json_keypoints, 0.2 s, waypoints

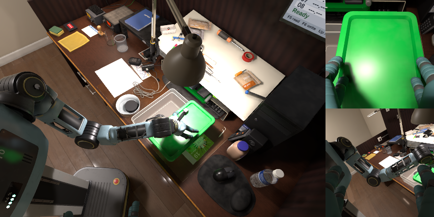R 381 -64 474, -29 94 -19, 90 20 -38, 112, tips 19 -66 131, 19 66 131, -19 66 131, -19 -66 131. L 583 307 161, 45 44 -78, 71 -71 0, 112, tips 19 64 131, 19 -64 131, -19 -61 132, -19 61 132. Camera 507 -47 900, -4 51 -86, 100 6 -1
{"right": {"points": [415.6, -176.5, 496.1, 321.7, -76.9, 498.3, 440.9, -50.5, 448.9], "thumb": [18.6, -65.8, 131.2], "index": [18.6, 65.7, 131.2], "middle": [-18.6, 65.7, 131.2], "ring": [-18.6, -65.7, 131.2]}, "left": {"points": [529.7, 253.6, 254.2, 629.9, 259.9, 161.2, 537.0, 353.2, 160.7], "thumb": [18.6, 63.7, 131.4], "index": [18.6, -64.2, 131.0], "middle": [-18.6, -60.9, 131.9], "ring": [-18.6, 60.9, 131.8]}}

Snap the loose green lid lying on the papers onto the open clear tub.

{"right": {"points": [415.3, -176.2, 496.2, 321.5, -76.5, 498.2, 440.8, -50.3, 448.9]}, "left": {"points": [488.0, 295.7, 254.7, 587.8, 303.0, 161.4, 494.7, 395.6, 161.5], "thumb": [18.6, 63.6, 131.4], "index": [18.6, -64.1, 131.0], "middle": [-18.6, -77.1, 125.1], "ring": [-18.6, 77.9, 124.8]}}
